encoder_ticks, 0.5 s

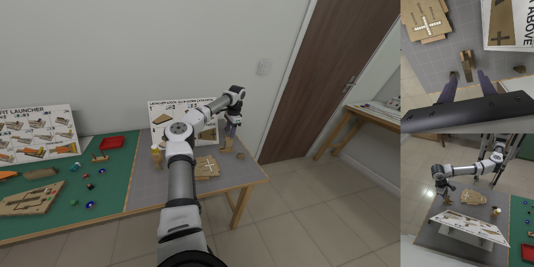R joints -7 99 88 60 83 97 30, 837 -257 142, 0 0 -100, 99 11 0, 47. Torso joints 580. Base. Camera 256 -11 585, 80 -10 -60, -13 -99 0
1967,3180,3047,2730,2990,3146,2394,47,580,0,0,2048

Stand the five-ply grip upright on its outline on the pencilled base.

1961,3163,3053,2738,2998,3127,2391,47,580,0,0,2048
